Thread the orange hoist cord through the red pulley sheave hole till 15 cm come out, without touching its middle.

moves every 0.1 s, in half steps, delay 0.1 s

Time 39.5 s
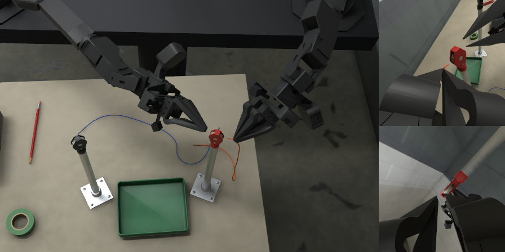C563 R519719357580485442546577544012 L534724349437548439471558576001

hold
hold
hold
L529470485
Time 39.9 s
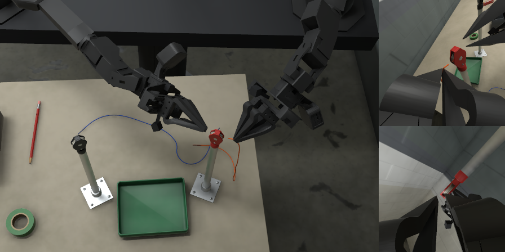C563 R519719357580485442546577544012 L534724349437548439471558576001

L534470483
L539468480
L543468478494494505500
L545466477
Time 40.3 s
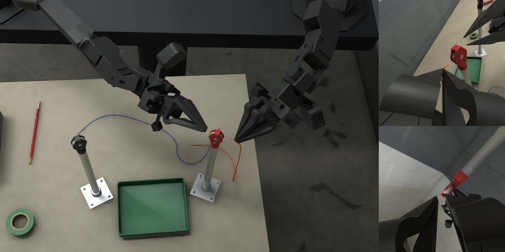C563 R519719357580485442546577544012 L535724348437548439472558576001

L546468476
L551470476
L553470475
L554470475496492505500
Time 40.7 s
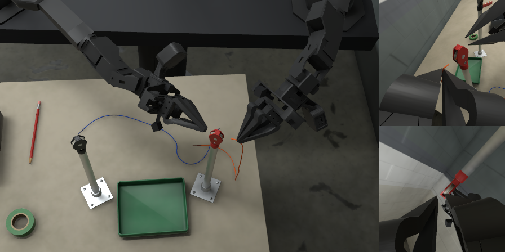C563 R519719357580485442546577544012 L536723348436547440472558576001

L555468472
L555468472
L555468472493490504500
hold
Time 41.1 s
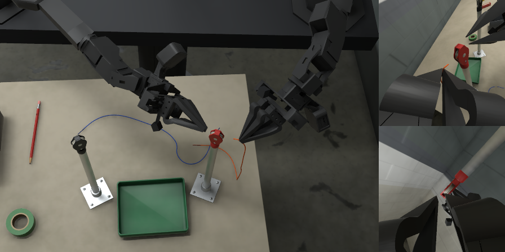C563 R519719357580485442546577544012 L536723348435547441472557577001

hold
hold
hold
hold
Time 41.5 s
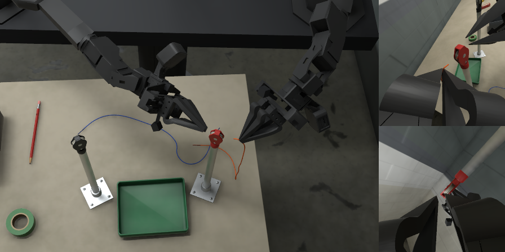C563 R519719357580485442546577544012 L536723348434547441472558577001

hold
hold
hold
hold
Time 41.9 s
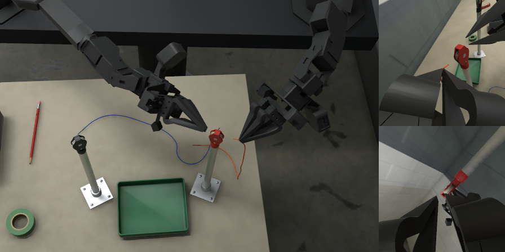C563 R519719357580485442546577544012 L536723348434547441472558577001

hold
hold
hold
hold
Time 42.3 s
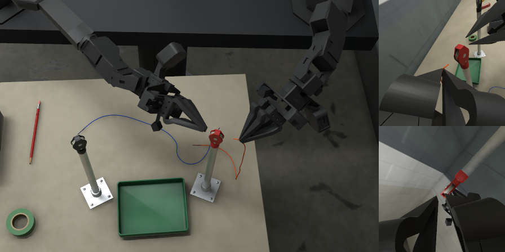C563 R519719357580485442546577544012 L536723348434547441472558577001

hold
hold
hold
hold
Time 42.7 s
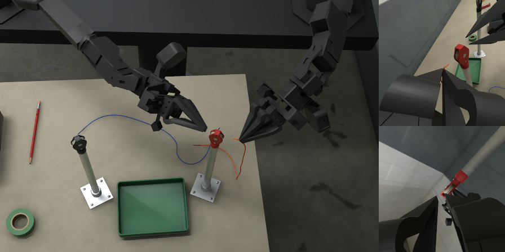C563 R519719357580485442546577544012 L536723348434547441472558577001

hold
hold
hold
hold
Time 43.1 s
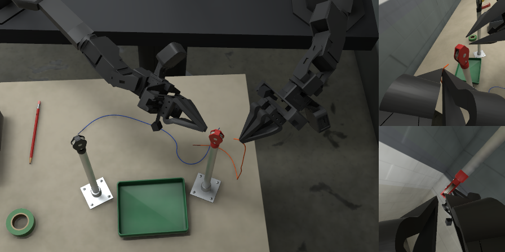C563 R519719357580485442546577544012 L536723348434547441472558577001

hold
hold
hold
hold
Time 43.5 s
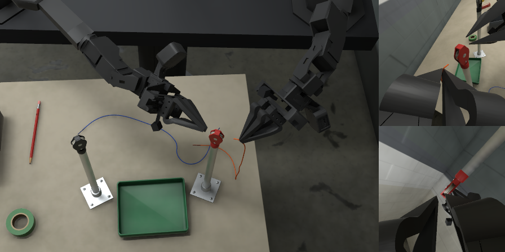C563 R519719357580485442546577544012 L537723348434547441472558577001

hold
hold
hold
hold
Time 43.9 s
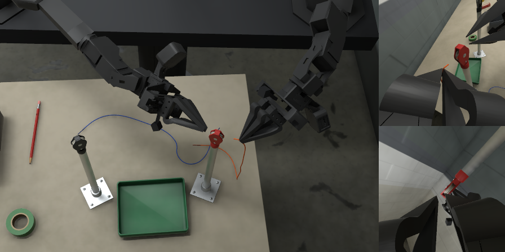C563 R519719357580485442546577544012 L537723348434547441472558577001

hold
hold
hold
hold
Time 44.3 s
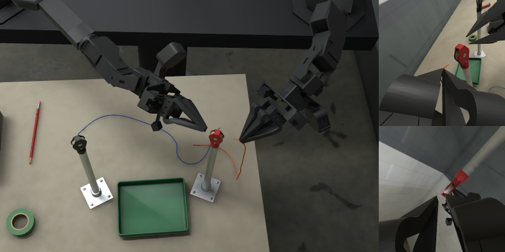C563 R519719357580485442546577544012 L537723348434547441472558577001

hold
hold
hold
hold
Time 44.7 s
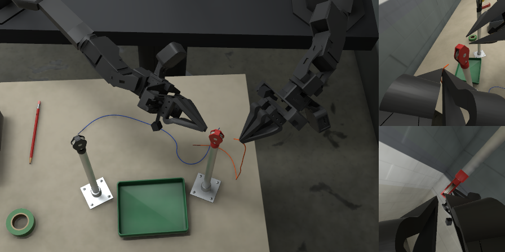C563 R519719357580485442546577544012 L537723348434547441472558577001

hold
hold
hold
hold
